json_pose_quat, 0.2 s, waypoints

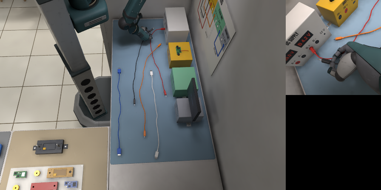R 421 -35 38, 74 46 -50, 11 -81 -58, 0, tips 18 38 106, 20 54 109, 6 45 62. Base. Camera -171 -873 1076, 26 39 -88, 85 -53 1
{"arm": {"position": [0.421, -0.035, 0.038], "rotation": [0.302, -0.862, 0.077, -0.400], "gripper": 0.000, "thumb": [0.018, 0.038, 0.106], "index": [0.020, 0.054, 0.109], "middle": [0.006, 0.045, 0.062]}, "base": [0.000, 0.000, 0.000]}

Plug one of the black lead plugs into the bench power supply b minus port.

{"arm": {"position": [0.432, -0.045, 0.040], "rotation": [0.321, -0.838, 0.166, -0.409], "thumb": [0.019, 0.045, 0.103], "index": [0.021, 0.045, 0.103], "middle": [0.006, 0.045, 0.063]}}
